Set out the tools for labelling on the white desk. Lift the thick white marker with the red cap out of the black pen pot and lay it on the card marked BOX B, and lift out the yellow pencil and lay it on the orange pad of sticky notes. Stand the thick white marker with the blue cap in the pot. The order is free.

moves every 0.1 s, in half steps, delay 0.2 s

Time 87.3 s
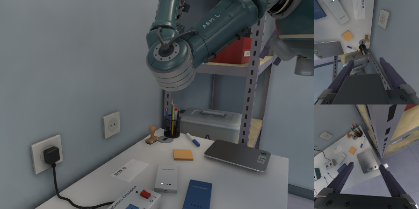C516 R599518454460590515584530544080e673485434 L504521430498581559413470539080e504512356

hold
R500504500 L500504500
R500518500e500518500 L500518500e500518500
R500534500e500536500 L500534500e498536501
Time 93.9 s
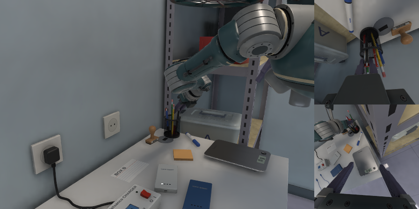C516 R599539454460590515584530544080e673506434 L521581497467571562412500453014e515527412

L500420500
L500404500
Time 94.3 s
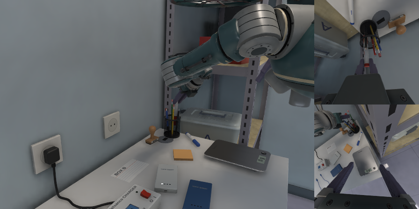C516 R599539454460590515584530544080e673506434 L521567496467571563412500453014e512523412

L494390490498498501500
L485404474492494507500
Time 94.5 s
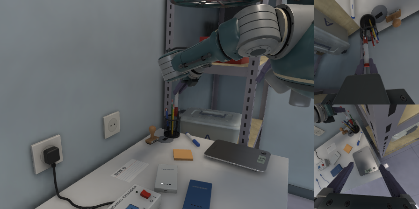C516 R599539454460590515584530544080e673506434 L521555496467571563412500453014e510519413

L478422459485492514500
L474446452475488517500e500448516
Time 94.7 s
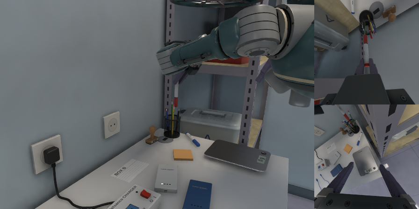C516 R599539454460590515584530544080e673506434 L520544495466571562412499453014e509514414

L473468451467488519500e503440517
L470482446463488520500e507442517
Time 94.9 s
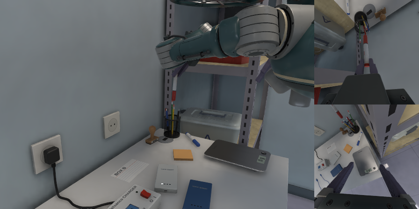C516 R599539454460590515584530544080e673506434 L518536490461573556414491450014e508510415

L470492441461492516500e506456510
L469500439457494514500e500462504
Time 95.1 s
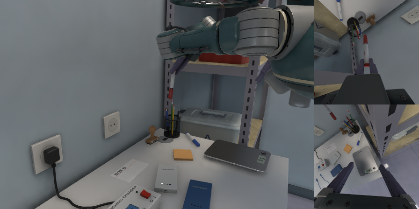C516 R599539454460590515584530544080e673506434 L515534485453576545417479448014e508504417

Re500502500 L468508438455498510500e497462499
L468514438456502507500e494468494
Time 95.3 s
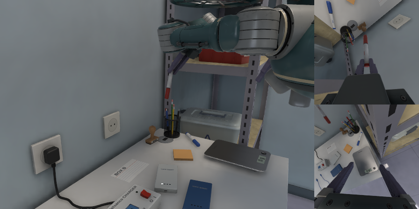C516 R599539454460590515584530544080e673506434 L512533478448579532420467450014e509499418

L467518436454506504500e492472491
L469524435452510501500e487480486
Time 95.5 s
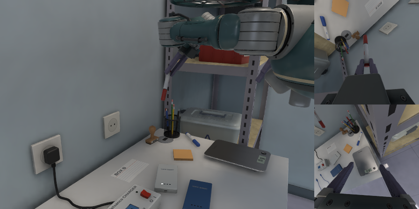C516 R599539454460590515584530544080e673506434 L509534472445581519421456456014e509495417

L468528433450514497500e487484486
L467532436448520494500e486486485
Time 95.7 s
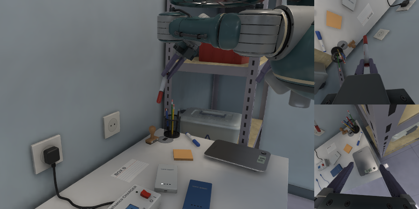C516 R599539454460590515584530544080e673507434 L506536467444582510421450464014e507492416

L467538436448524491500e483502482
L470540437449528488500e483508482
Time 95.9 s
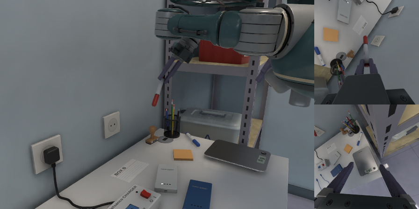C516 R599539454460590515584530544080e673506434 L502539458445583494419445481014e506490415

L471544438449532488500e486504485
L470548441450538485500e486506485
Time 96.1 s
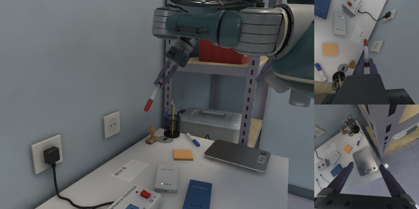C516 R599539454460590515584530544080e673506434 L498543451447583483416446499014e504490413

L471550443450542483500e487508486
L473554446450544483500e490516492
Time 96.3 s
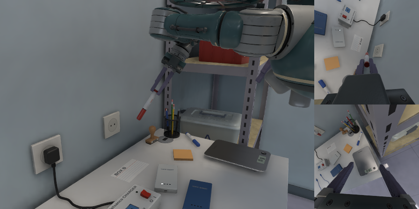C516 R599539454460590515584530544080e673507434 L495548445448582474415452519014e503491411

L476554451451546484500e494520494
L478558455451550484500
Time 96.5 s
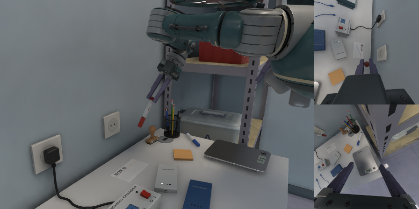C516 R599539454460590515584530544080e673507434 L492554439449580468416463540014e501491410

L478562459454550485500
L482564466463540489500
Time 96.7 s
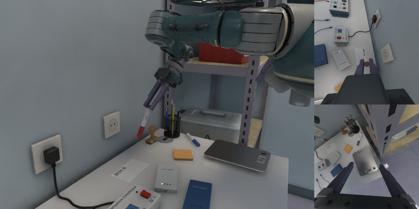C516 R599539454460590515584530544080e673506434 L490560434447576463423476560014e500493409

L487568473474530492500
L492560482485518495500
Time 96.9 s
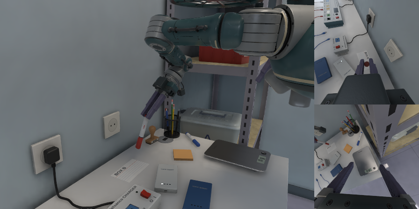C516 R599539454460590515584530544080e673507434 L487566430444573460434491575014e500496409

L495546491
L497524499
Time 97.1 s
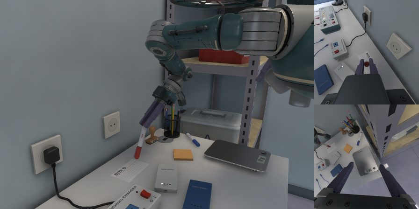C516 R599539454460590515584530544080e673506434 L486573427442571459441499581014e501500409

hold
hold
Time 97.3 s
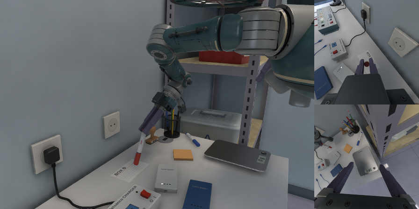C516 R599539454460590515584530544080e673506434 L486578426442570459443500582014e502502410

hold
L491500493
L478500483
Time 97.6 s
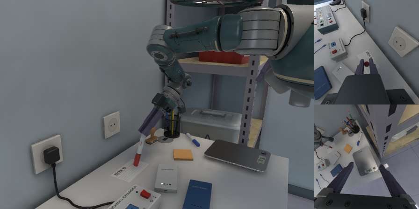C516 R599539454460590515584530544080e673506434 L486578426442571459442500582014e502503410

L459500470
L444502461
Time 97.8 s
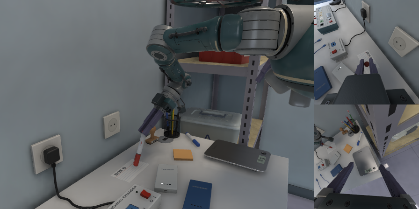C516 R599539454460590515584530544080e673506434 L485578426442571459442500582014e501503409

L435502457
L437504456
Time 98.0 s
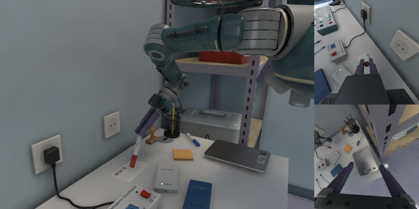C516 R599539454460590515584530544080e673506434 L481578423442571459442500582014e499502406

L448504463
L465504476
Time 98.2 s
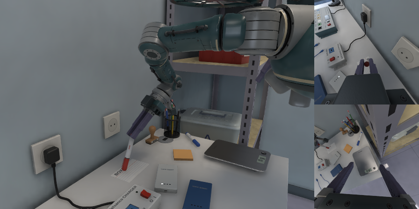C516 R599539454460590515584530544080e673506434 L476578420442571459442500582014e496502401

L490508494e498510492
L511512507e505514509
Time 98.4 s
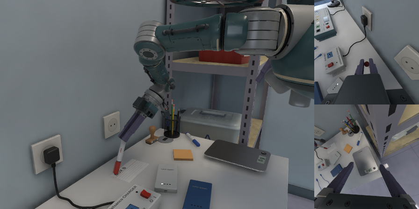C516 R599539454460590515584530544080e673507434 L469579414442571459442500582014e493502397

L526514517e510516517
L532516523e514512524
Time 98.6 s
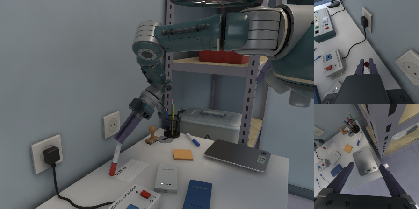C516 R599539454460590515584530544080e673506434 L467579413442571459442500582014e493502395

L537520524e517514529
L540526528e521514536
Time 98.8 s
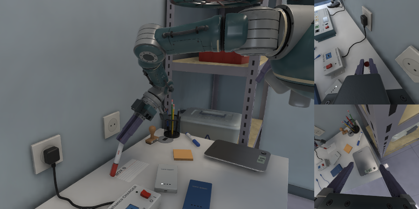C516 R599539454460590515584530544080e673506434 L469580415442570459442500582015e494504397

L541532530
L540534528
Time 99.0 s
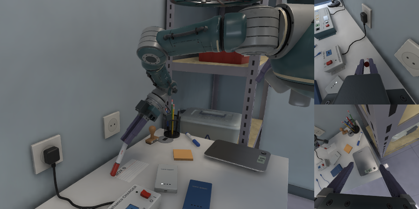C516 R599539454460590515584530544080e673506434 L473582417441570459442500582015e496505401

L540538525
L536542523
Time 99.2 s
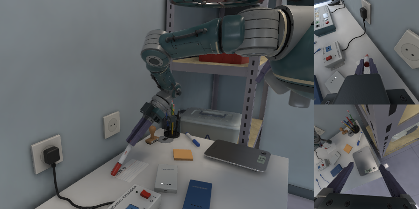C516 R599539454460590515584530544080e673507435 L477585420441570459442500582015e499507405

L531544521
L527546519
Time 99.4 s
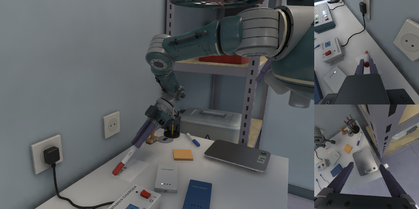C516 R599539454460590515584530544080e673507435 L481589423441570459442500582015e502510409

L521544516
L516542511
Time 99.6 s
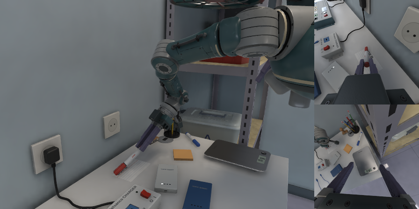C516 R599539454460590515584530544080e673507435 L484593425441570459442500582015e506513412

L511538507
L507534505
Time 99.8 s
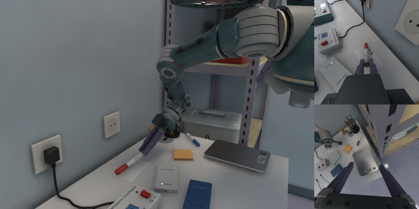C516 R599539454460590515584530544080e673507435 L486598427442570459442500582015e510517414

L505530504
L504524502
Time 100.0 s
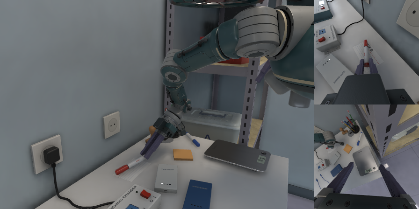C516 R599539454460590515584530544080e673507435 L487602427441570459442500582015e513520415

L503518501
L503512501501500497518
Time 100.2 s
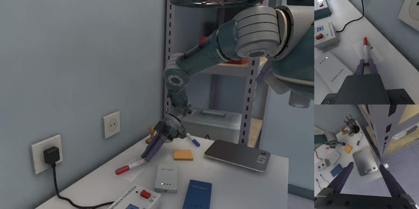C516 R599539454460590515584530544080e673507435 L488605428442570459442500582015e515522415

hold
L501504502
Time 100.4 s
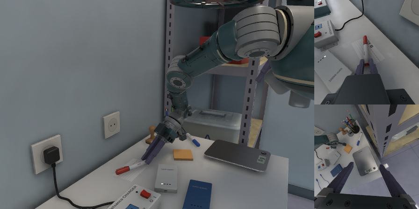C516 R599539454460590515584530544080e673507435 L488606428442570459442500582014e516524415

hold
hold
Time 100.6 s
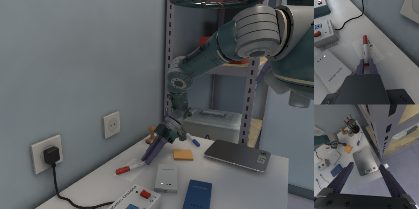C516 R599539454460590515584530544080e673507435 L488607428442570459442500582014e517524415

hold
hold
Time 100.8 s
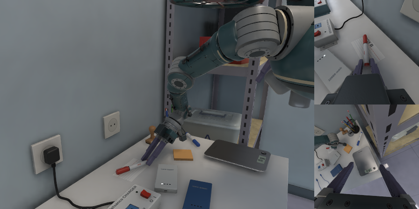C516 R599539454460590515584530544080e673507435 L488608428442571459442500582026e517524415

L500500500
hold
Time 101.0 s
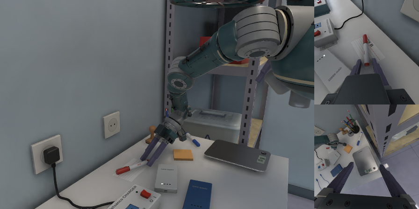C516 R599539454460590515584530544080e673507435 L488608428442571459442500582032e517524415

hold
L504484502
L511468507503500501509
L527462519512496500500
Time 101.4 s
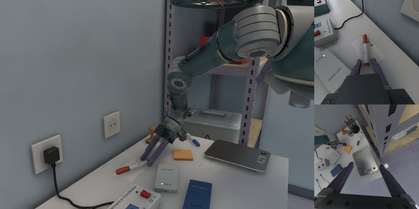C516 R599539454460590515584530544080e673507435 L488608428442571459442500582032e517524415

L544468528523490500500
L552476534534482499500
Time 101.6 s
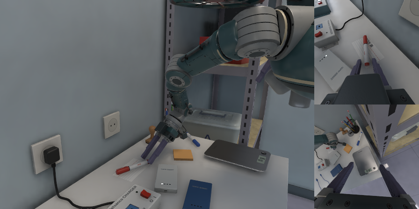C516 R599539454460590515584530544080e673507435 L489604429442571460443500582032e515522415

L554484536543478498500
L554486536546474496500
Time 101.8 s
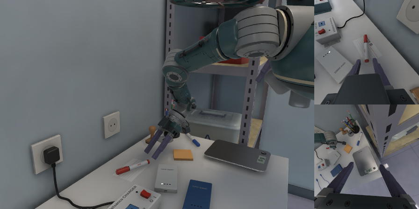C516 R599539454460590515584530544080e673507435 L494601432443574464440493580041e513518416

L554488533547472493500
L555488535548472491500
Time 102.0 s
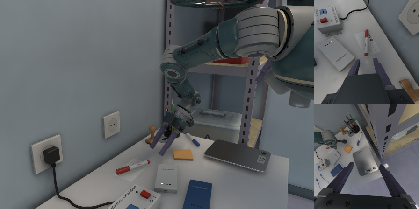C516 R599539454460590515584530544080e673507435 L499599435446579471434482573041e511516415

L552490534545472490500
L554490536543470486500
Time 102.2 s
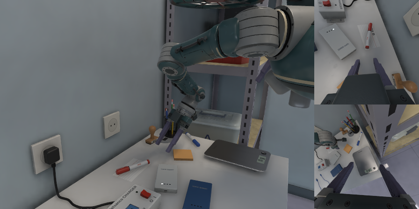C516 R599539454460590515584530544080e673507435 L505598439451585481427472562041e509514414

L554492536544470484500
L555492535543470482500
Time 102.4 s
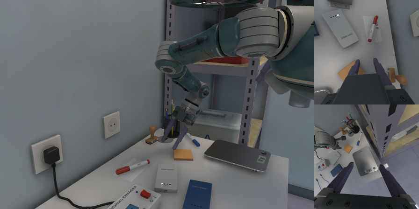C516 R599539454460590515584530544080e673507435 L509597442454588488422466552041e507513413

L554494533540470481500
L554494536538468478500
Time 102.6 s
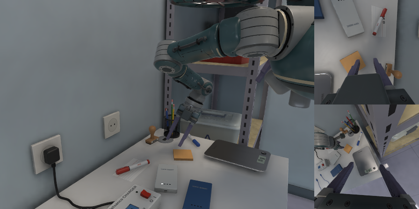C516 R599539454460590515584530544080e673507435 L516595447461592501413463534041e506512412

L555494538537468476500
L554494536536468474500
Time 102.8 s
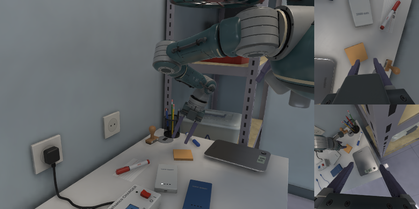C516 R599539454460590515584530544080e673507435 L522595450467594510408465519041e505513411

L556496537534470471500
L555500538533470469500
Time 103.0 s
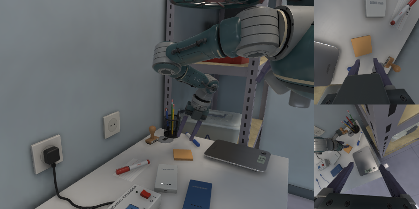C516 R599539454460590515584530544080e673507435 L528594454473594519404472504041e505514410

L553502539529474471500
L545506534520482479500e517514509
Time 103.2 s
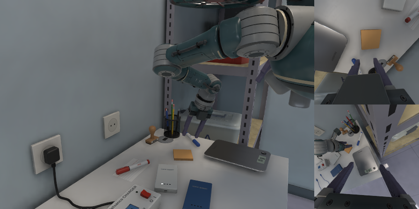C516 R599539454460590515584530544080e673507435 L534593458480594529402482490041e505515410

L531512526510490489500
L516508516
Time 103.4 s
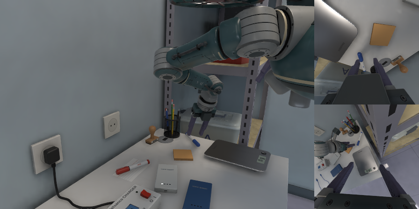C516 R599539454460590515584530544080e673507435 L539594462487592537402494479041e506518409

L505504504
L500500500
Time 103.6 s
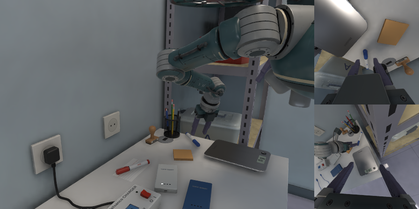C516 R599539454460590515584530544080e673506434 L543595465489591540403500475041e508519411

hold
hold
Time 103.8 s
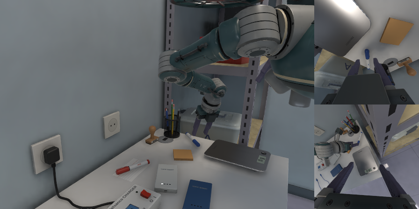C516 R599539454460590515584530544080e673507434 L544595466489591541403500474041e509519411

L498516504
L495532507
L497540511
